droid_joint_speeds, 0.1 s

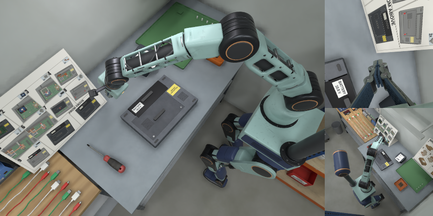R joints -34 47 3 73 -24 43 -39, 636 348 101, 40 -1 -92, 92 0 40, 0. Torso joints 354. Base. Camera 177 574 884, 27 -36 -89, -79 -61 0

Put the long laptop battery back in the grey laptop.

[-0.16, 0.17, -0.14, -0.21, -0.16, -0.11, 0.18, 1.00, 0.000, 0.000, 0.000, 0.00]
